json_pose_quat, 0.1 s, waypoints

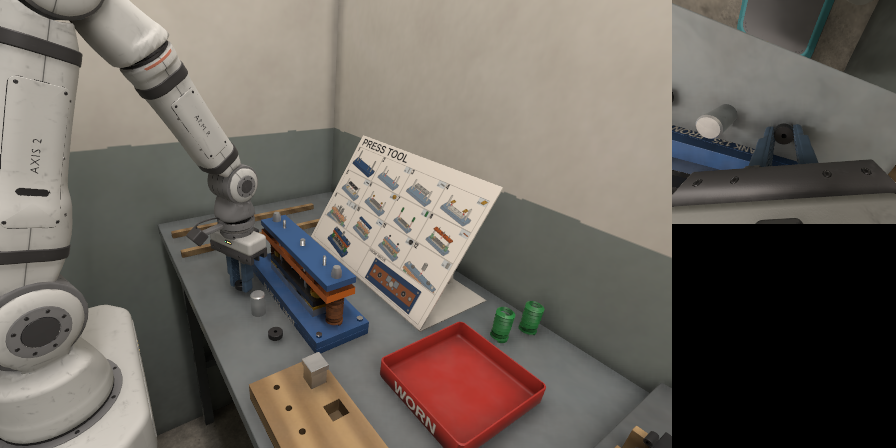R 378 126 23, 0 1 -100, -43 90 0, 25. Base. Camera 187 -529 490, 48 76 -44, 85 -52 4
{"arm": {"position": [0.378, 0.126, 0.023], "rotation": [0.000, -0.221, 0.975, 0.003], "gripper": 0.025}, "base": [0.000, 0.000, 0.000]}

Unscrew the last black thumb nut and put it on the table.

{"arm": {"position": [0.379, 0.126, 0.013], "rotation": [0.001, -0.221, 0.975, 0.002], "gripper": 0.000}}
